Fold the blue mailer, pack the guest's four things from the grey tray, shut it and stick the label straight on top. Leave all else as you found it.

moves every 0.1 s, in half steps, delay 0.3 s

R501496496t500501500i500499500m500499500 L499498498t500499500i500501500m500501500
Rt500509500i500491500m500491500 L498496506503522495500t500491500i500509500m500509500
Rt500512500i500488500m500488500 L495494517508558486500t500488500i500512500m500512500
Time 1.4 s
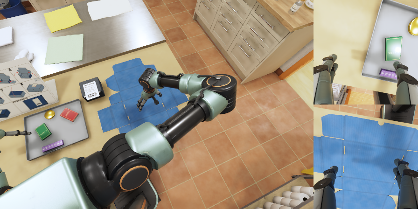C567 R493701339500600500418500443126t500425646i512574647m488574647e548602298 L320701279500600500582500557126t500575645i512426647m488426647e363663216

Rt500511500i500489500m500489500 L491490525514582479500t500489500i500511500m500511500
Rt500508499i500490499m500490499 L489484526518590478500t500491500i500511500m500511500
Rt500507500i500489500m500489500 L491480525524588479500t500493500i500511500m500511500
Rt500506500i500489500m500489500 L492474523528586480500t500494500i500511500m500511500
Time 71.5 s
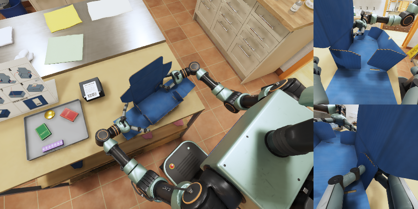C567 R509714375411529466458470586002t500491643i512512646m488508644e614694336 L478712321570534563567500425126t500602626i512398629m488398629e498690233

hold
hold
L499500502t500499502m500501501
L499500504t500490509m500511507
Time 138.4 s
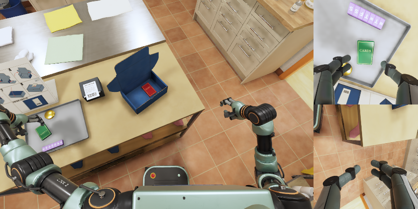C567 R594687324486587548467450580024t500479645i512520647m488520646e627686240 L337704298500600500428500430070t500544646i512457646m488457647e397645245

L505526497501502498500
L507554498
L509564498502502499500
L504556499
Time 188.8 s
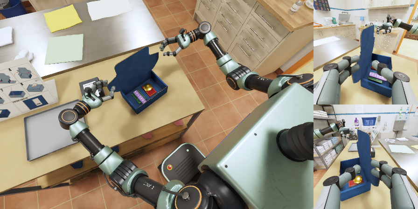C567 R509663401411527464461497592024t500479645i512520647m488520646e604660355 L442663343549528583586503448028t500523645i512478646m488478646e474659243

Lt500496499i500504499m500504499
Lt500502501i500500501m500500501
L501498498502500501500m500499501
hold
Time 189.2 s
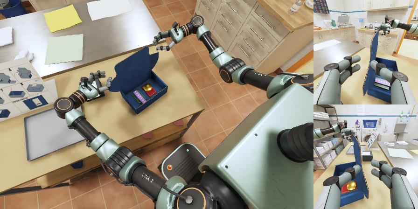C567 R502659404411526462459495591024t500479645i512520647m488520646e596653358 L440659351550526582585505447022t500519645i512480646m488480646e472653252

L502498499i500499500
hold
hold
hold
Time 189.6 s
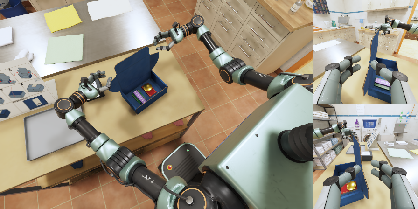C567 R502659404411526462460495591024t500479645i512520647m488520646e596653358 L440659351550526583585505447023t500521645i512480647m488480647e472653251

R503496497 L505498497
hold
R503498497
hold
hold
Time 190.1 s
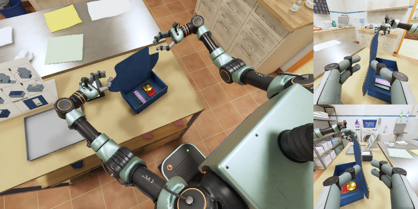C567 R502659404411526462460495591024t500479645i512520647m488520646e596653358 L440659351550526583585505447024t500521646i512480646m488480647e472653251

R479496478500494500500 L524496519500506500500
R457496460500488500500 L544496536500512500500
R444498452500486500500 L554498545500514500500
R450498456500488500500 L549500542498512499500
R469496469500492500500 L533496525500508500500
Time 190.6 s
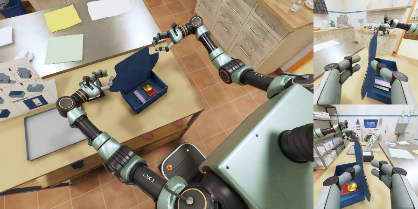C567 R499659401412526460457495590024t500479645i512520647m488520646e594653358 L444659353553526581583505445024t500521646i512480646m488480647e473653253

L516496508
L505496497
hold
hold
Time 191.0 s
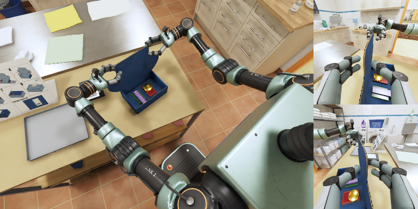C567 R491659394415526453451495587024t500479645i512520647m488520646e586651356 L451659361558526577579505439024t500521646i512480646m488480647e476651261

hold
R500500500 L499498498
L499498498
hold
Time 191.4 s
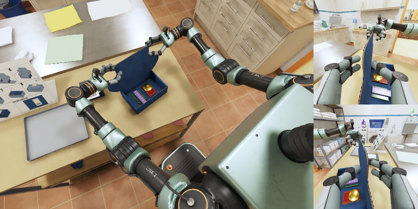C567 R491659394415526453451495587024t500479645i512520647m488520646e586651356 L452659360558526577579505439024t500521646i512480646m488480647e476651261

hold
Rt500504500i500496500m500497500 Lt500495500i500504500m500505500
Rt500505500i500495500m500496500 Li500505500
Ri500495500m500496500 Lt500495500m500505500
Rt500505500i500495500m500496500 Lt500495500i500505500m500506500
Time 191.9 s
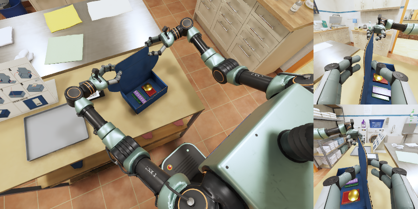C567 R491659394415526453451495587023t500479645i512520647m488520646e586650356 L451659360558526577579505439024t500521646i512480646m488480647e476651261

Rt500505500i500495500m500496500 Lt500495500i500505500m500505500
Ri500495500m500496500 Lt500495500i500505500m500506500
Rt500505500i500495500m500496500 Lt500495500i500505500m500506500
Rt500505500i500495500m500496500 Lt500495500i500505500m500506500
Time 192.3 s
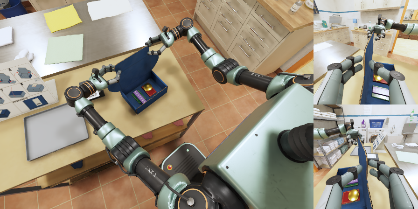C567 R491659394415526453451495587013t500485645i512514647m488516646e586651356 L451659360558526577579505439012t500515646i512485647m488486647e476651261

Ri500495500m500496500 Lt500495500i500505500m500506500
Rt500505500i500495500m500496500 Lt500499500i500505500m500501499
Rt500499500i500500499m500496500 Lt500495498i500503499m500505498
Rt500499500i500500499m500495500 Lt500485492i500510495m500512494
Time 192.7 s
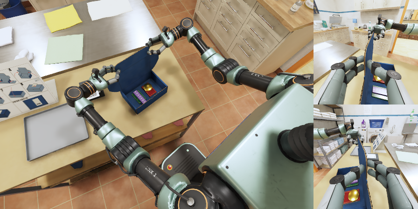C567 R491659394415526453451495587002t500490645i512509647m488511646e586651356 L451659360558526577579505439001t500509646i512491647m488492647e476651261

Rt500506498i500494498m500497499 Lt500477486i500516491m500519490
Rt500516493i500487495m500491496 Lt500475485i500518490m500521489
Rt500524487i500480491m500485492
Rt500526484i500479489m500482490
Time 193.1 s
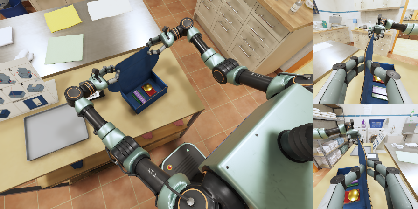C567 R491659394415526453451495587001t500490646i512509647m488508647e586651356 L451659360558526577579505439000t500508646i512493647m488493647e476651261

R503498497503500503500t500525485i500479489 L503498497503500503500
R509498490523494514500 L509498490517506521500
R517500482545490526500t500524486 L515500481533510540500
R520502478555488533500i500478489 L519502476541512550500
R520506478557490536500 L519506476543510550500
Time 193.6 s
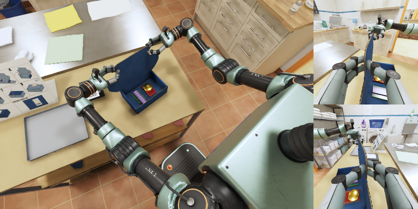C567 R491659394415526453451494587000t500493645i512507647m488507646e586651356 L451659361558526577579506439000t500507645i512493646m488493647e476651261

R518508480557490536500 L518508480543510550500
R517510482557490534500m500485492 L515510481542510552500i500520490m500518491
R515512483558492532500 L515512481540508554500
R515514481560494532500i500476488 L515514481540506554500
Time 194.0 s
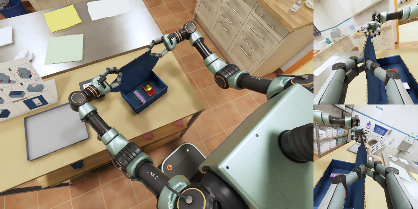C567 R494660390413523456450454574000t500493645i512508647m488506646e590657352 L455660357556523579565546440000t500507645i512492646m488495646e479658255

R517516482562494533500 L515518481540506554500
R515518483562494533500 L515518483541506556500
R512518487562494531500 L512520487541506556500
R509518490560494530500 L509520490539504556500
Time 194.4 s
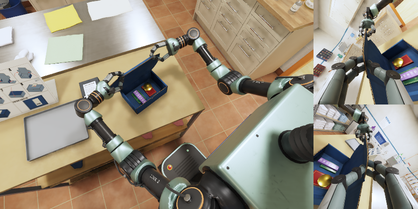C567 R497662387411519459463418544000t500493645i512509647m488506646e596664347 L458662353553519582538582457000t500507645i512491646m488495646e483664249

R508520492560496530500 L506520491539504556500
R506520491562496533500 L506520491539504558500
R506518493562498533500 L504520493537502555500
R505518495560498530500m500487493 L503520495540502554500
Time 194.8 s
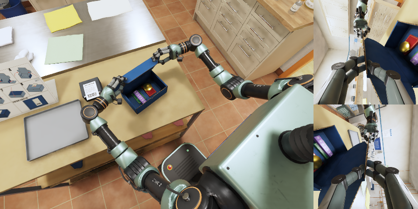C567 R499666384408515463483402503000t500493646i512508647m488505645e600668343 L460666350550515585500599483000t500508645i512492646m488495646e487668244

R502518499560500530500 L503518497540500554500
R500518500562502533500 L501518498541498556500
R498516501560504532500 L498518501539496556500
R497514503556506529500 L497516505538494553500
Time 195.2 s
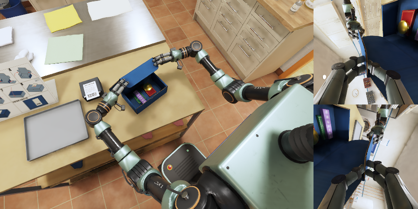C567 R500670383406509466505408460000t500492646i512508647m488505645e603671339 L461670349547509588462592511000t500508645i512492646m488495646e489671241

R499508504538506520500m500488495 L497510503524496533500i500519491m500516492
hold
hold
hold
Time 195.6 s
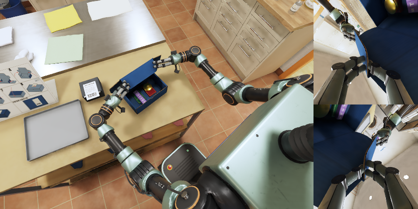C567 R500674384405501470522436427000t500492646i512508647m488505645e603672337 L460674350544501590430563533000t500508646i512492646m488495646e491672241

hold
R502488499474498487500t500520489i500482492m500492496 L501490496481500476500t500481489i500514493m500512494
R502480499447496474500t500507497i500494498m500497499 L501482496465504452500t500493497i500505498m500504498
R502474499436494469500t500499500i500501500m500501500 L501478496460506440500t500501500i500499500m500499500
R502474499434496468500t500498500i500502500m500502500 L501476498458504439500t500502500i500498500m500498500
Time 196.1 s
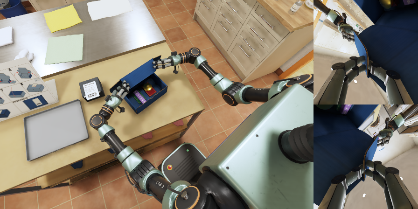C567 R499674384404500471524442422000t500492646i512508647m488505645e603672337 L460674350543499590427558536000t500508646i512492646m488495646e491672241

R500476500434498466500t500497499i500504500m500504500 L500476500456502439500t500503500i500497500m500497500
R499478502435498464500t500497499i500505500m500505500 L498478501456500441500t500504500i500496500m500496500
R497480505437500463500t500489499i500513500m500513501 L497478503455500443500t500511500i500487501m500485500
R496478507436502460500i500511500m500512501 L495478505453500442500i500485500
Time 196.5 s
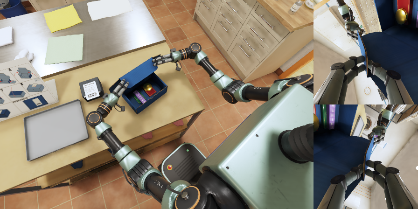C567 R500670384406506466510411455001t500489647i512509647m488506645e602670340 L460670350547506588457589517001t500510646i512490646m488493647e489670242

R503480511444502462500i500507500 L486480498455498451500i500486500
R513482520454500463500 L478480490455498459500i500497500m500496500
R530486535473500462500m500502500 L461484475459500477500i500503500
R542490546488502460500 L449490466461498492500
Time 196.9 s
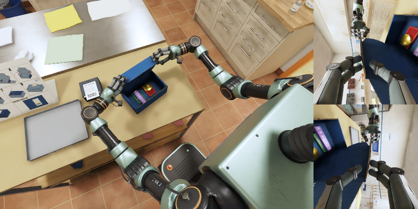C567 R499666385409514462485401500019t500481646i512519647m488516646e599667344 L459667351551514585498599485020t500519646i512480647m488483646e486667245

R536492545484512452500m500501500 L452494471451488491500
R522496533473524445500 L465496483441478482500
R514498526468530442500 L473496491438470477500
R510498525468532442500 L473496493438468475500
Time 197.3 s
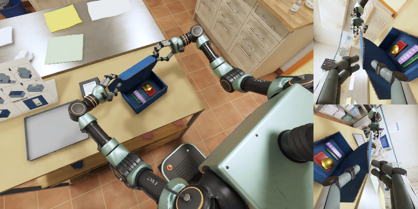C567 R504664392414530458458412522026t500478646i512521647m488520646e599661352 L451664347554529579517588456027t500522646i512478646m488479647e478661247

R507498527468532442500 L472498495438468475500
R507498527468530442500 L472500497438470475500
R507498527468530442500 L472498497438470475500
R508498525471528447500 L474498497444472479500
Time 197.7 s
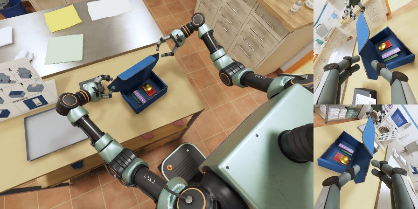C567 R508665399424555465435442549026t500478646i512521647m488521646e595655356 L444665344546555570539558429026t500522646i512479646m488479647e474655251

R507498514480518466500 L485498496462482488500
R503498503493508486500 L497498495485492496500
R505498497
L503496495500500500500
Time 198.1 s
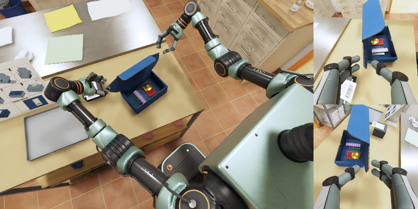C567 R509665405443574464433485573026t500478646i512521647m488521646e585642362 L437666344544574551562515423026t500522646i512479646m488479646e470642262

R503498497500500500500
hold
hold
hold
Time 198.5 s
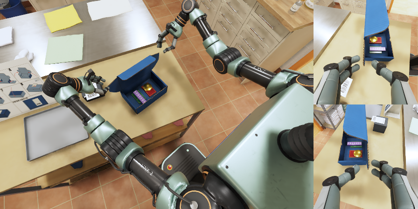C567 R510665406447576463435491575026t500478646i512521647m488521646e584640362 L437666343544576547565509425026t500522646i512479646m488479647e469640264

hold
R503496495 L505496497
R503496495 L505496497
hold
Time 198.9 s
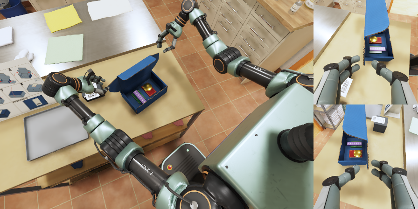C567 R510666406447576463435492576026t500478646i512521647m488521646e583640363 L437666343544576547565508425026t500522646i512479646m488479647e469640264

hold
R490512499507500496500 L502512507496496507500
R479526501513500491500 L504526516493492513500
R477536494 L510536517
